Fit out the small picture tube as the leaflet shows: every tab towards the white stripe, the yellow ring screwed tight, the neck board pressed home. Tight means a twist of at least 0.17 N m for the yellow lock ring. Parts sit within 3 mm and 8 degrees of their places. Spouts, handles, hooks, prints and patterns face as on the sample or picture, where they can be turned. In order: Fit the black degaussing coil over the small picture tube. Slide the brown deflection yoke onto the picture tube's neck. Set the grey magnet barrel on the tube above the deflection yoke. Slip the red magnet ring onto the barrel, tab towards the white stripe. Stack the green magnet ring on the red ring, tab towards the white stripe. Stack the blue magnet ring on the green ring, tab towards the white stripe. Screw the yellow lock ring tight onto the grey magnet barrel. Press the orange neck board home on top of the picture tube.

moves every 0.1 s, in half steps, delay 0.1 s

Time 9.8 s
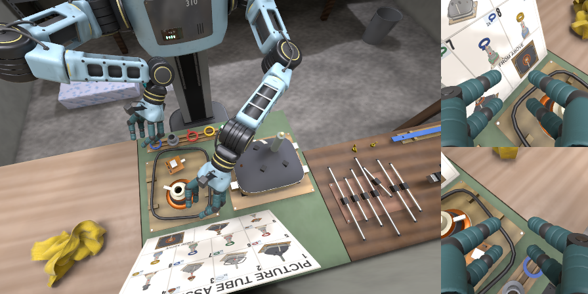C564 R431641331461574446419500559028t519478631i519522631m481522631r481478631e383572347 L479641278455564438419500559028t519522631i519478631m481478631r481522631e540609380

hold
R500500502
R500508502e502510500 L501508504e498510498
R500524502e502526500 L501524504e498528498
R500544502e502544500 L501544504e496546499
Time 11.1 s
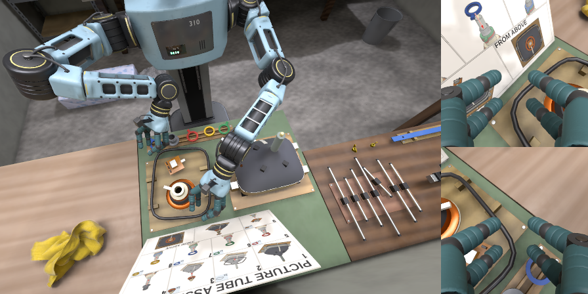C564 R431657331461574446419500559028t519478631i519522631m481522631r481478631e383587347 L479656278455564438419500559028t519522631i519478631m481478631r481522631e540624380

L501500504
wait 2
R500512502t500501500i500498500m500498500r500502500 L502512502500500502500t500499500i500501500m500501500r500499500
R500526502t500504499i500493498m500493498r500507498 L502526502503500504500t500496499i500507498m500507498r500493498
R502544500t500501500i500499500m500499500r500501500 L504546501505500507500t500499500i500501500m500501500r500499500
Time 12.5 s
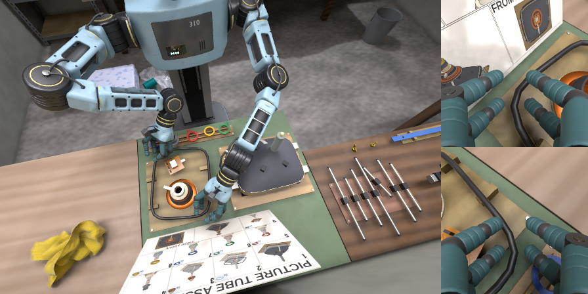C564 R431672330460574446419500559024t519480631i519520631m481520631r481480631e388596344 L480672278451564440419493559023t519520632i519480631m481480631r481520631e537631381

Rt500506500i500494500m500494500r500505500 Lt500494500i500505500m500505500r500495500
hold
Rt500506500i500494500 Lt500494499i500505500m500505500r500495500
Rt500506500i500494500m500494500r500505500 Lt500494499i500505500m500505500r500495500
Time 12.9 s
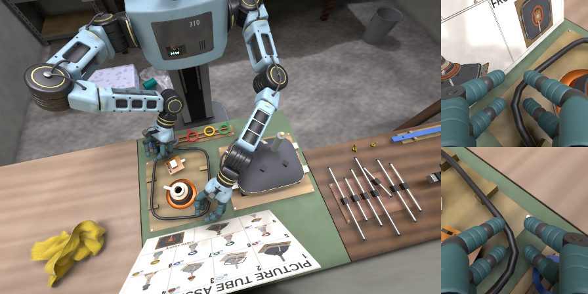C564 R431672330461574446419500559017t519484631i519517631m481516631r481483631e388596344 L480672278451564440419493559016t519516632i519483631m481483631r481517631e536631381

Rt500506500i500494500m500494500r500505500 Lt500494500i500505500m500505500r500495500
Rt500506500i500494500m500494500r500505500 Lt500495500i500505500m500505500r500495500
Rt500506500i500494500m500497500r500501500 Lt500495500i500505500m500505500r500500499
Rt500505500i500494500m500499500r500500499 L500498502t500495500i500505500m500500499r500501500
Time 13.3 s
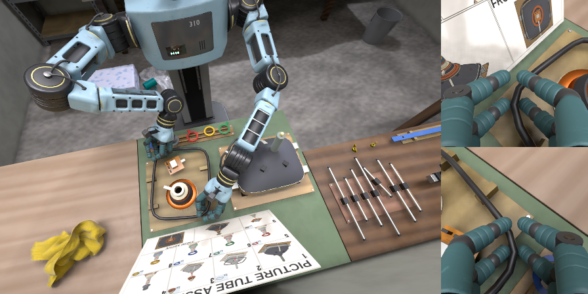C564 R432672330461574446419500559002t519491631i519509632m481511632r481487632e388596344 L480672278451564440419493559003t519509631i519489631m481488632r481513632e536631381

Rt500502498i500496498m500493497r500506498 Li500505500m500500499
Rt500504497i500492495m500488495r500511496 Lt500499499i500501499m500503498r500497499
Rt500502498i500496497m500493497r500507498 Lt500497498i500506497m500509497r500492497
Ri500497498 Lt500498498i500505497m500508498r500494498
Rt500501499 Li500504498
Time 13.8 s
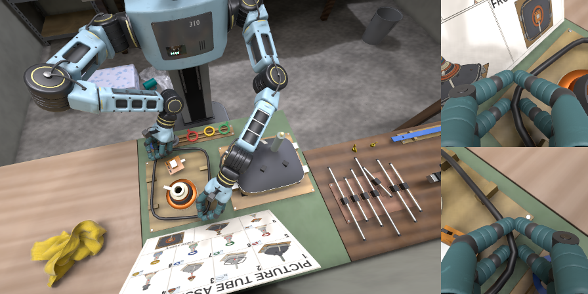C564 R431672330461574446419500559000t519494630i519507630m481510632r481488631e388596344 L480672277451564440419493559000t519506630i519493631m481489631r481513631e536631381

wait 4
R502498502 L501496506
hold
hold
hold
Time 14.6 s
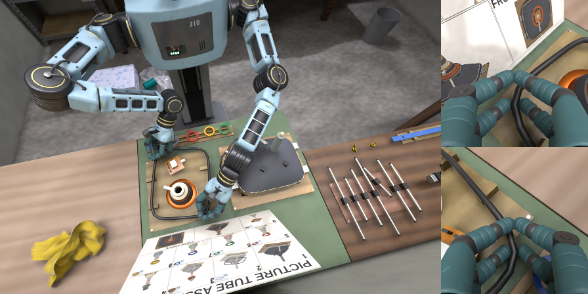C564 R432672330461574446419500559000t519493630i519506630m481511632r481488631e388596344 L480672278452564440419493559000t519506630i519493630m481489631r481513631e537631381

hold
R502484502 L501484504
R502468502498498500500 L501468504
R502448502 L503446506500498500500
R500430500496496503500 L505430507502496500500
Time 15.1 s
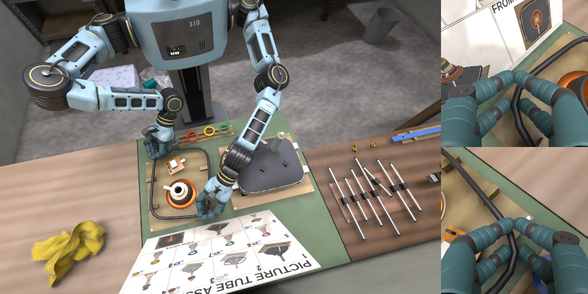C564 R432670330461574445419500558000t519493630i519506630m481511632r481488631e387595344 L480670278452564440419494559000t519506630i519493630m481489631r481512631e537631381

R500416498496494503500 L510414511502494500500
R499404496494492503500 L516402512500490500500
R499396490494486503500e467446527 L523394517498486500500
R496396484492480501500 L529388522498480498500
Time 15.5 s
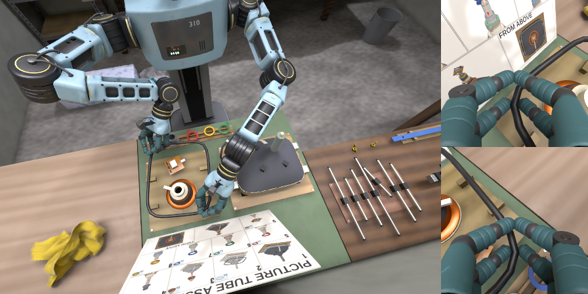C564 R432657330462573443417501555000t519493630i519506630m481511632r481489631e384590347 L481657279454564439417493556000t519506630i519493630m481489632r481512631e541626381

R495402475492472499500 L538388527495472497500
R493414465490466497500 L545392532493466495500
R492424457489462493500 L547400536491462495500
R496434452489460491500 L548408538489458493500
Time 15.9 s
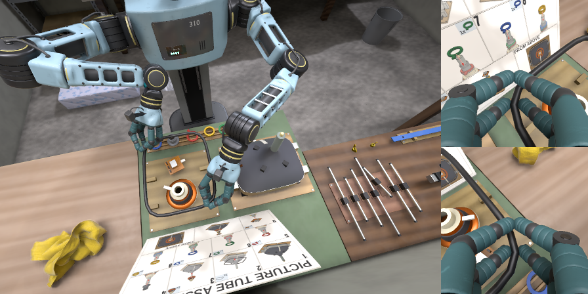C564 R431642324474570434408504540000t519493630i519506630m481512632r481489631e372582354 L489638283467563430409497541000t519506630i519493630m481489632r481512631e551618383

R498442452491460491500 L548414540491458493500
R503446449491458491500 L546418544491456491500
R507446449491458491500 L547420546493456491500
R513444448491458491500 L549420548493456491500
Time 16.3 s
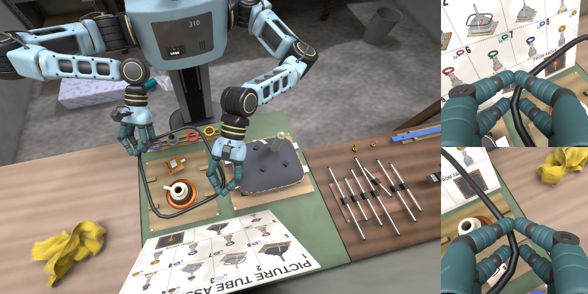C564 R431634317490568428403509522000t519493630i519506630m481512632r481489631e363584360 L496627288484561422402502522000t519506630i519493630m481489632r481512631e555613385

R522436453491458493500 L551418552495456493500
R535428457491458495500 L558418557497458496500
R552422467494462497500 L568420557500462498500
R566418477494466501500e523466493 L580422558500466502500
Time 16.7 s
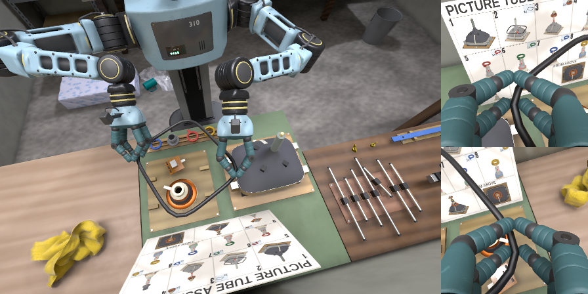C564 R435625309509566425401513499000t519493630i519506630m481512632r481489631e356587366 L504614296504559419400506500000t519506630i519493630m481489632r481512631e558607386

R581418485494470503500e544450482 L590430556501470504500
R592420492495474505500 L598436555503472506500
R600426496495476505500 L604446554501474508500
R607436500495476505500 L609458556501474508500
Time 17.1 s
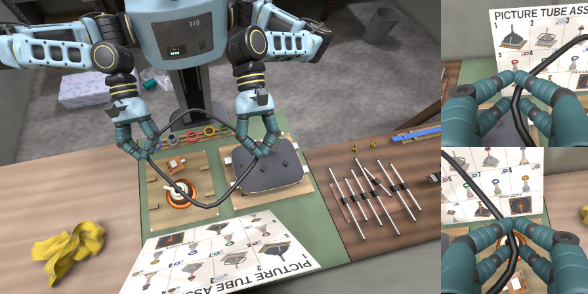C564 R449611306521564426402510482000t519493630i519506630m481512632r481489631e363578362 L520603305516559421402503482000t519506630i519493630m481489632r481512631e565602392

R613450499495476505500 L613472557501474508500
R617464498493474505500 L615486559501474508500
R619478500493474507500e591468472 L615500559503474510500
R621488502493474507500 L617512557503476510500
